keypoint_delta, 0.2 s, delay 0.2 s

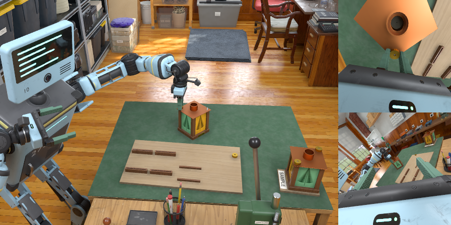R -360 613 901, 82 7 57, 51 35 -78, 110. L 41 875 1410, 0 100 0, -23 0 -97, 25. Base. Camera 1028, -1 54 84, 100 2 0

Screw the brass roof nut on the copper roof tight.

R500500500 L500500500494500535510500466 B500500500
